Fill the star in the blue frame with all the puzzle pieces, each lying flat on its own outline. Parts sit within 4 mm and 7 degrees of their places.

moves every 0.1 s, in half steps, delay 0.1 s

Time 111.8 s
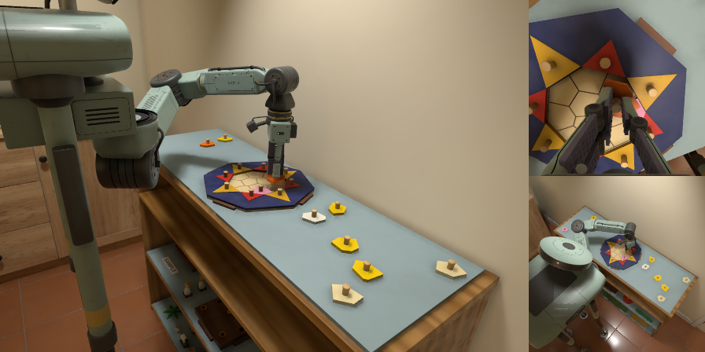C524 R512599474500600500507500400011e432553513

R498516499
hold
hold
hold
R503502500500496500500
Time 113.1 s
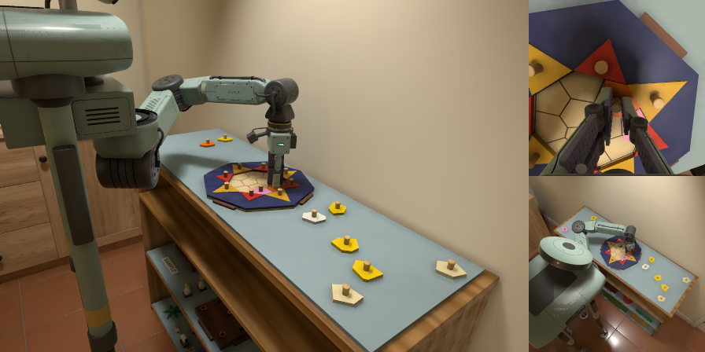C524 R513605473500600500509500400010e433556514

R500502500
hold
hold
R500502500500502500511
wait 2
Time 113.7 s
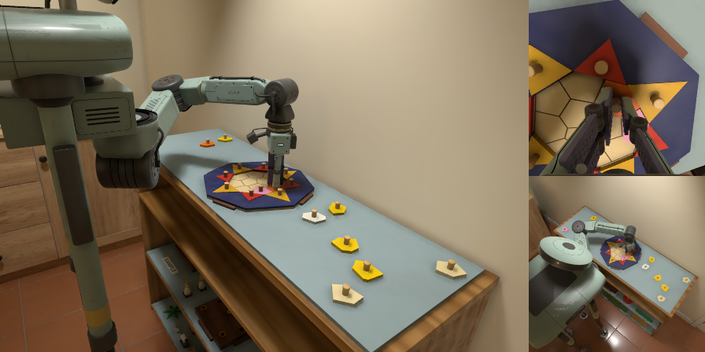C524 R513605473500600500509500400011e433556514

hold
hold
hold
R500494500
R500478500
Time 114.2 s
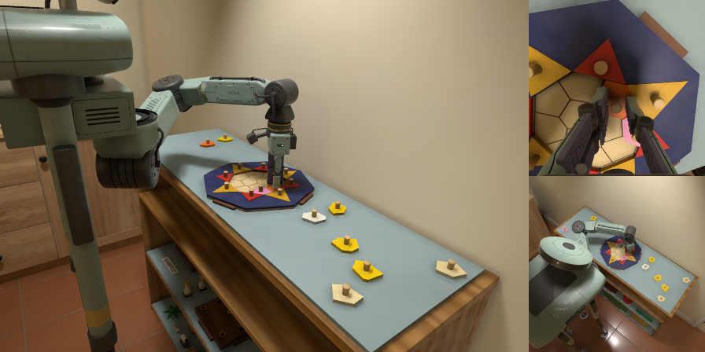C524 R513605473500600500509500400022e433557514

R504464498500496500500
R512458491500492500500e514470491
R526462482500484500504e530462487
R545472471500472500500
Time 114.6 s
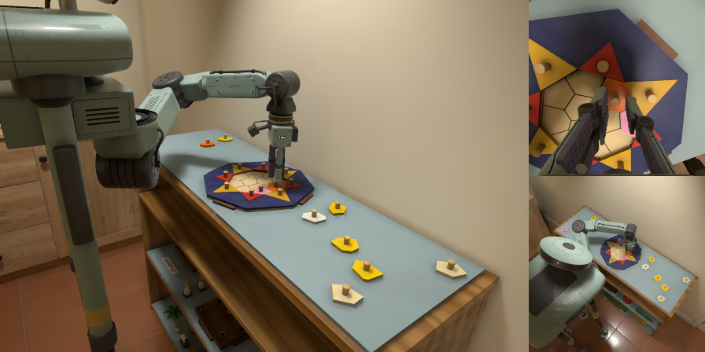C524 R513600473500600500511500401022e434553513

R566482460500458500500
R586492447500446500500
R596498440500440500500
R601500436500436500500e610492461
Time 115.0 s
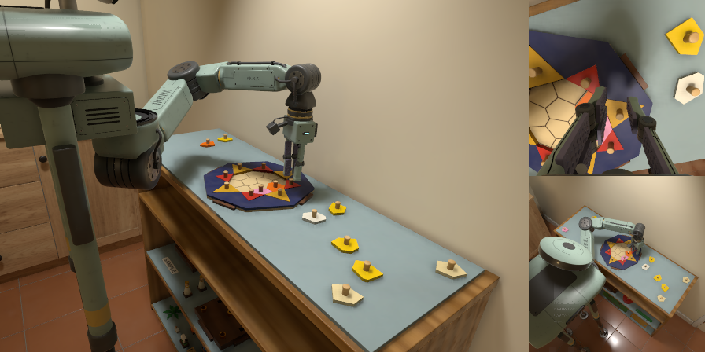C524 R527595464500600500540500408026e449545508

R596500440500438497500e602500459
R578502451500450497500
R559500462501462498500
R539504475501474498500
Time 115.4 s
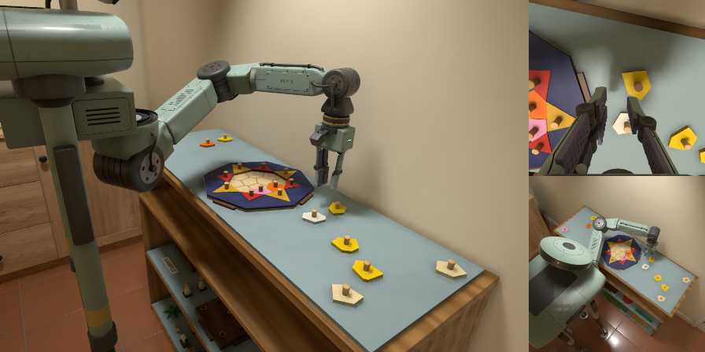C524 R547595452500600500574500433026e470543499

R523506487500486497500
R509502494498494499500
hold
R500500500
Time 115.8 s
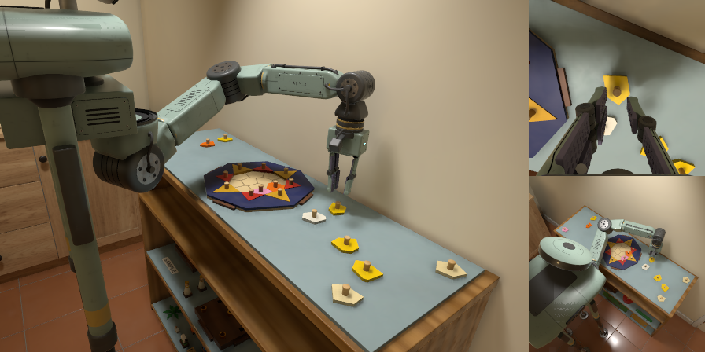C524 R552595448500600500582500443026e476543495

hold
R500502500500498500500
R500502500500490500500
R500506500500480500500e504516505
R500510503500466500500
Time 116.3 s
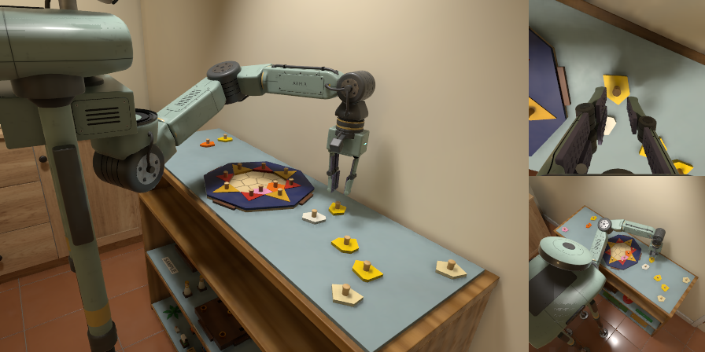C524 R552595448500600500583500445026e476543495

R502514501500450500500
R502514501501436498500
R502516501500436500500
R500512503500452500500
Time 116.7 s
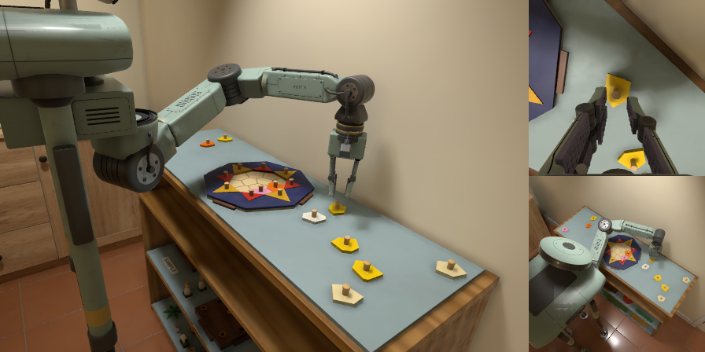C524 R553598448500600500598500478026e476544496

R502514501500472500500e506520505
R500526500e509540512
R501536498
R500530500500500500500
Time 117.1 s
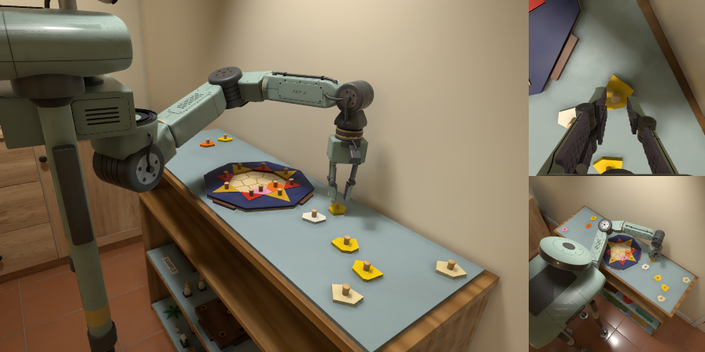C524 R553602448500600500600500502026e477548497

R498518499500500500474
R500510500
hold
hold
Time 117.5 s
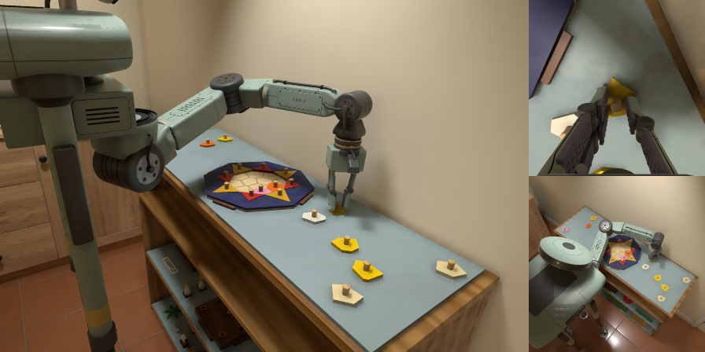C524 R553607448500600500600500502019e477551498

hold
hold
hold
hold
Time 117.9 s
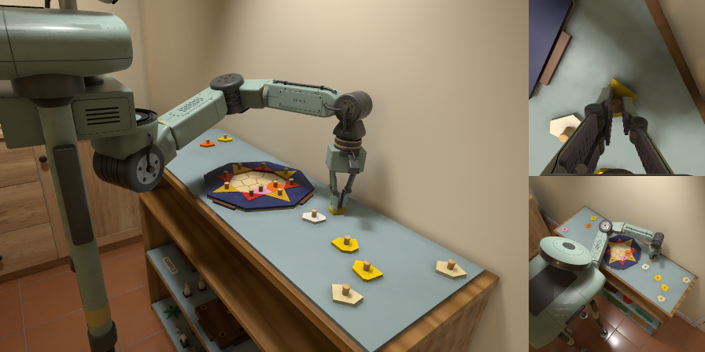C524 R553607448500600500600500502011e478551498

R500486500
R499470502
R496458502500506500500
R492454507500516500500
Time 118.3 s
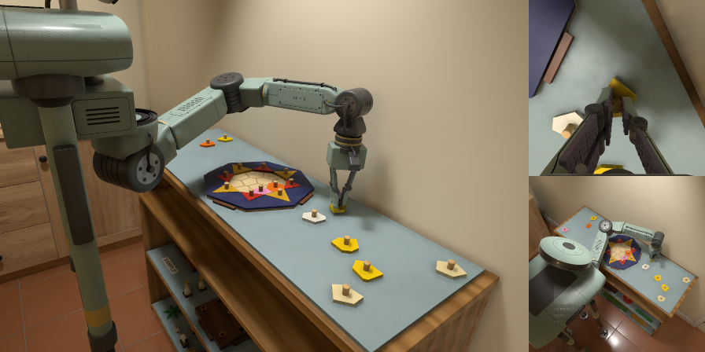C524 R553604448500600500600500502010e477550498

R486460515500530500500
R479470521500544500500e480494510
R472486527500558500500e470506520
R467496530500570500500e469518524
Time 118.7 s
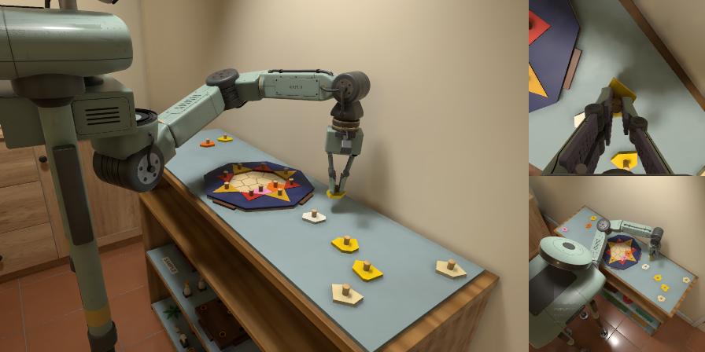C524 R550596451500600500598500482010e474548499

R466500535500574500500e468524526
R466502535502574501500e466524525
R466500535502576501500e466520522
R463500535500578500500e457498517
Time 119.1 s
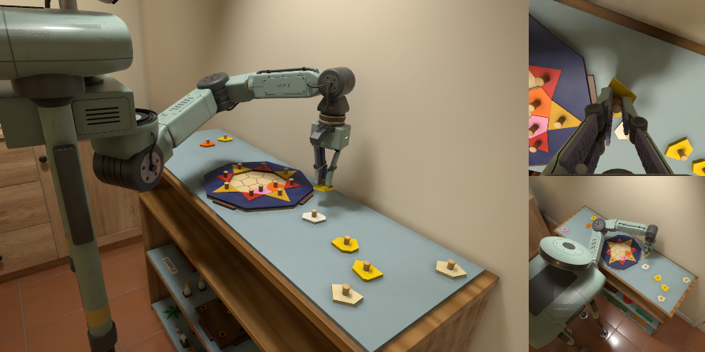C524 R543595458501600500576499435010e467552504

R463500535500578500500e452492516
R465500536502576501500e458502516
R466500535500576503500e457496513
R466500535499578502500e455500513
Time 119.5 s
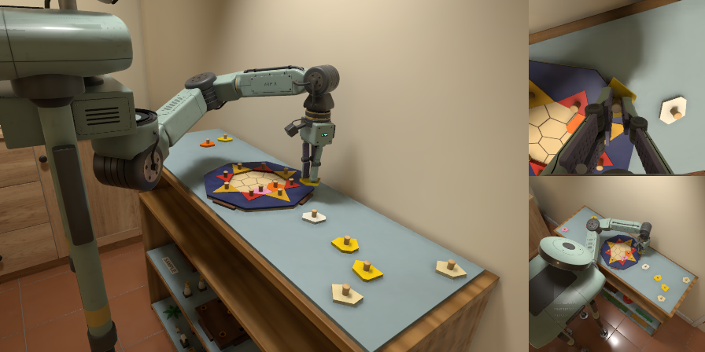C524 R535595465501600500529500404010e458553508

R465500533500576500500e455502513
R463502535500576500500e452498511
R465500533500576500500e456500509
R463500535500578500500e454500508
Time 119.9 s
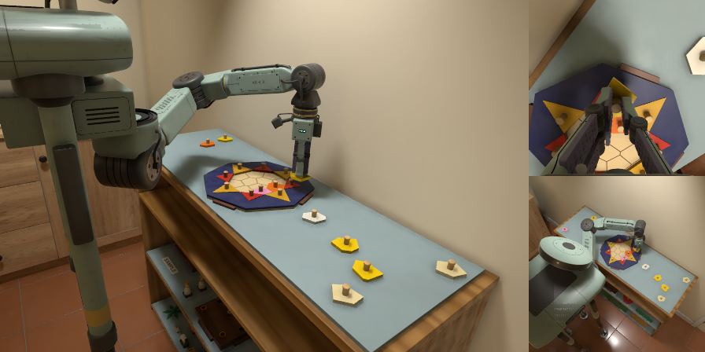C524 R528595473500600500474500404010e448553511

R466500535502576501500e455498506
R466500535502574501500e458504506
R470500530500566500500e459494501
R473500525500558500500e462492501
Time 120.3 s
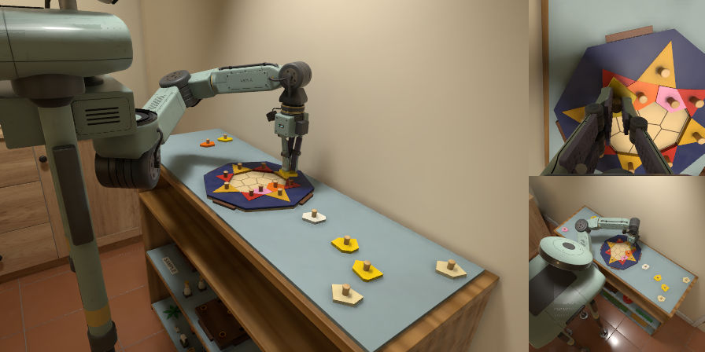C524 R520595480500600500426500432010e438553512

R480502520500544500500e476502502
R486508515500532500500e485514503
R491518508500520500500
R495526504502510501500
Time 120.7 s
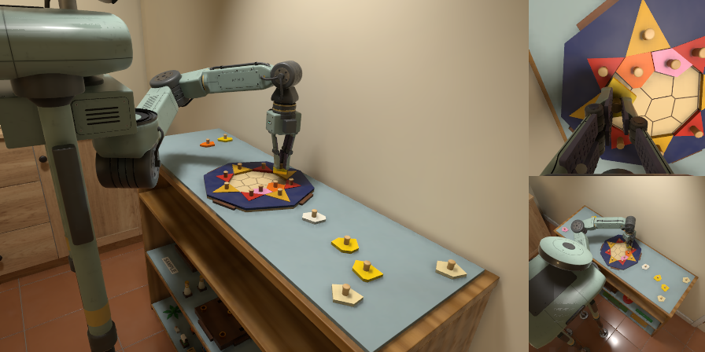C524 R516596485500600500408500461010e432554513

R499530502
R500530500500502500500
R500518500
hold
